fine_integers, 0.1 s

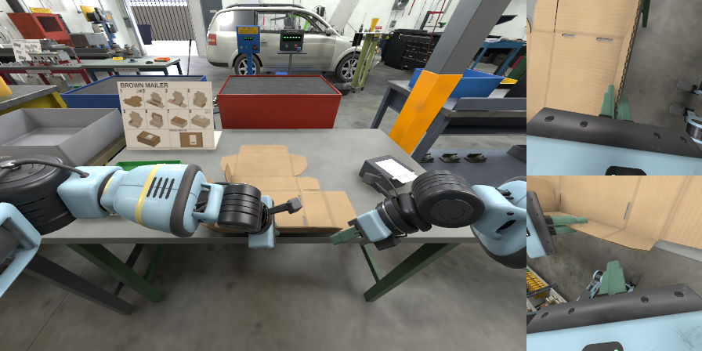R 427 -174 82, 13 53 -84, 49 -77 -41, 0. L 478 -32 36, 33 -35 -88, -94 0 -35, 3. Base. Head 0 41. Camera 215 0 467, 75 0 -66, 0 -100 0
42665,-17441,8243,-25353,-6182,-3521,0,47806,-3194,3567,-20846,22180,-7730,268,0,0,0,-14,7206

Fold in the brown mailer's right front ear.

42604,-19082,6489,-24585,-3161,-3292,0,47802,-3176,3482,-20938,22208,-7650,0,8,-12,0,-12,7204
